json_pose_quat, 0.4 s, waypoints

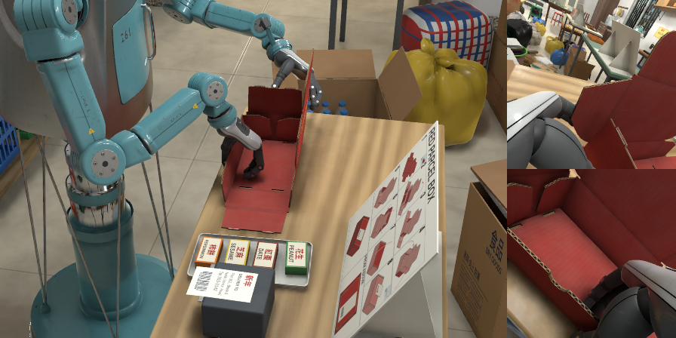R 383 -62 22, -21 -1 -98, 97 10 -21, 31, tips 16 23 124, 21 68 125, 4 69 125. L 476 126 116, -7 -89 -45, -98 -2 17, 87, tips 15 2 126, 21 -102 126, 4 -100 125. Base. Camera 711 -1530 1020, -16 82 -55, 98 19 0
{"right": {"position": [0.383, -0.062, 0.022], "rotation": [0.078, -0.666, -0.738, 0.075], "gripper": 0.031, "thumb": [0.016, 0.023, 0.124], "index": [0.021, 0.068, 0.125], "middle": [0.004, 0.069, 0.125]}, "left": {"position": [0.476, 0.126, 0.116], "rotation": [0.416, 0.639, -0.565, 0.316], "gripper": 0.087, "thumb": [0.015, 0.002, 0.126], "index": [0.021, -0.102, 0.126], "middle": [0.004, -0.100, 0.125]}, "base": [0.000, 0.000, 0.000]}

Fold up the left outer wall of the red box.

{"right": {"position": [0.379, -0.063, 0.011], "rotation": [0.084, -0.665, -0.737, 0.087], "gripper": 0.038, "thumb": [0.016, 0.024, 0.124], "index": [0.022, 0.082, 0.127], "middle": [0.005, 0.072, 0.126]}, "left": {"position": [0.483, 0.109, 0.116], "rotation": [0.341, 0.725, -0.477, 0.361], "gripper": 0.063, "thumb": [0.015, -0.014, 0.126], "index": [0.021, -0.092, 0.128], "middle": [0.004, -0.094, 0.126]}}
